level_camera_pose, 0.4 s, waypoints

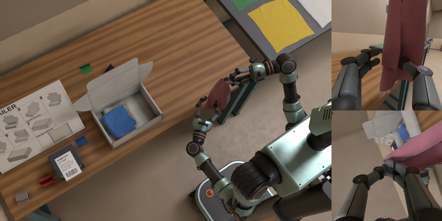R 348 1335 684, -94 28 -19, 32 93 -20, 0, tips 0 -4 146, 12 5 148, -12 2 146. L 293 1515 660, 29 -17 94, 95 1 -30, 28, tips 0 23 145, 12 -22 147, -12 -22 147. Base. Camera 2476, 6 93 37, 100 -6 0
R587834421406528481532593480000t500500500i500500500m500500500 L573879415529483594595501470028t500500500i500500500m500500500 B500500500

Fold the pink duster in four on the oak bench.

Rt500511495i500488495m500494497 L574879414529483594595501470016t500495500i500505500m500507500
